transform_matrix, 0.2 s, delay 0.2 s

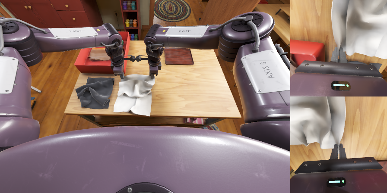R 542 -48 45, 1 0 -100, 100 0 1, 5. L 541 153 46, 1 0 -100, -100 -1 -1, 4. Base. Head 0 63. Camera 100 1 599, 46 0 -89, 0 -100 0
right matrix: -0.002 1.000 0.007 0.542 1.000 0.002 0.004 -0.048 0.004 0.007 -1.000 0.045; gripper: 0.005
left matrix: 0.005 -1.000 0.007 0.541 -1.000 -0.005 -0.002 0.153 0.002 -0.007 -1.000 0.046; gripper: 0.004
base: 0.000 0.000 0.000
head: -0.001 1.100

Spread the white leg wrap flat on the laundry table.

right matrix: 0.004 0.993 0.114 0.540 1.000 -0.004 0.003 -0.056 0.003 0.114 -0.993 0.108; gripper: 0.004
left matrix: 0.004 -0.993 0.118 0.539 -1.000 -0.005 -0.004 0.144 0.005 -0.118 -0.993 0.109
